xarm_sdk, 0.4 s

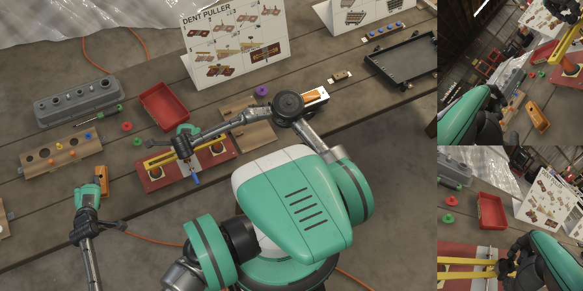R 445 118 149, -1 0 -100, 89 -45 -1, 20, tips 7 22 124, 17 71 125, 7 43 74, -9 40 66, -21 39 59. L 392 448 159, 40 5 -92, -85 39 -35, 30, tips 16 -16 107, 16 -78 108, 6 -44 74, -10 -41 66, -21 -39 60. Base. Camera -242 297 1519, 42 -18 -89, -41 -91 0
right.set_servo_cartesian([444.9, 118.2, 149.4, -179.2, 0.1, 63.2])
right.set_gripper_position(178)
right.move_thumb(7.4, 22.2, 123.8)
right.move_index(16.7, 71.2, 125.4)
right.move_middle(6.5, 43.4, 74.2)
right.move_ring(-9.5, 39.9, 66.0)
right.move_little(-21.5, 39.3, 59.4)
left.set_servo_cartesian([392.2, 448.3, 158.5, -159.2, 11.6, -110.4])
left.set_gripper_position(269)
left.move_thumb(15.7, -15.6, 107.1)
left.move_index(16.3, -78.2, 107.5)
left.move_middle(6.2, -43.7, 74.0)
left.move_ring(-10.0, -40.6, 65.8)
left.move_little(-21.2, -38.7, 59.9)
base.move(0.0, 0.0, 0.0)

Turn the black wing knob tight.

right.set_servo_cartesian([444.8, 117.0, 149.5, -179.3, 0.1, 68.7])
right.set_gripper_position(181)
right.move_thumb(22.6, 21.9, 124.4)
right.move_index(12.6, 71.9, 125.4)
right.move_middle(6.5, 43.5, 74.8)
right.move_ring(-9.5, 40.1, 66.5)
right.move_little(-21.4, 39.4, 59.8)
left.set_servo_cartesian([391.8, 447.5, 159.2, -159.1, 11.6, -110.4])
left.set_gripper_position(272)
left.move_thumb(15.4, -15.3, 107.1)
left.move_index(16.4, -78.1, 107.6)
left.move_middle(6.2, -43.8, 73.8)
left.move_ring(-10.1, -40.9, 65.5)
left.move_little(-21.0, -38.6, 60.0)
